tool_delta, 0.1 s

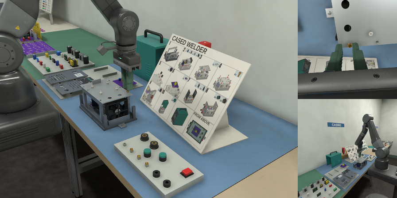R -76 409 946, 1 100 0, -57 1 82, 18. Base. Camera 1339, 0 44 90, 100 0 0

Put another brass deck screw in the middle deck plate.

R514476493500500500503
